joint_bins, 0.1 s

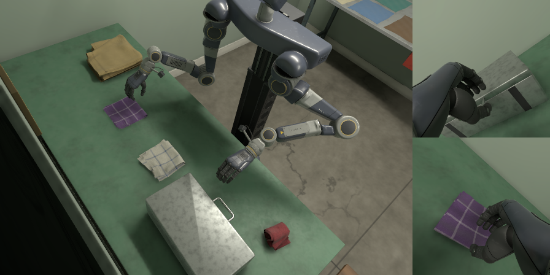R joints 47 7 -14 107 22 -79 -29, 437 -352 893, 5 0 -100, 100 -1 5, 38, tips 15 20 124, 21 73 125, 4 73 125, -13 73 122, -28 75 110. L joints 105 71 -126 126 -21 -30 83, 432 294 985, 52 -1 -85, -85 1 -52, 28, tips 16 -27 124, 21 -69 125, 4 -69 125, -13 -68 122, -27 -69 109. Torso joints 635. Base. Camera 941 638 2041, -44 -40 -80, -76 64 10

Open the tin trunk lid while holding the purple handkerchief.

128 128 128 128 128 128 128 101 128 128 128 128 128 128 128 128 128 128 128 128 128 128 128 130 133 120 119 79 131 177 68 128 128 128 128 127 129 128 127 128 128 128 128 128 128 128 128 128 128 128
